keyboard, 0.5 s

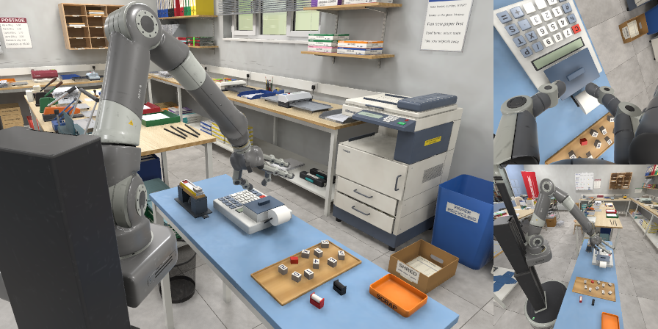R 35 518 1145, 28 89 37, 95 -32 5, 31, tips 0 -28 176, 30 125 157, 0 26 178, -30 125 157. Base. Camera 694, 0 36 93, 100 0 0

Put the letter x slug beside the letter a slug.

> d90 f24 s96 k3 e12 j2 x1
